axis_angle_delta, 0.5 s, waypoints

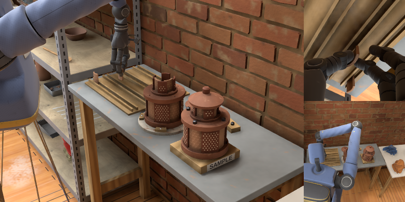R 529 187 103, -6 -2 -100, -53 -85 5, 13, tips 0 -12 176, 15 38 178, -15 9 176. Base. Camera 332 -1576 826, 16 88 -45, 98 -20 -3

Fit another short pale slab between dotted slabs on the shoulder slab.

position: 2.8 -7.0 6.8; rotation: -0.04 0.01 -1.00 35.4; gripper: 1.1; thumb: 0.0 0.2 -0.2; index: 0.0 -0.1 0.0; middle: 0.0 -0.3 -0.1
base: 0.0 0.0 0.0
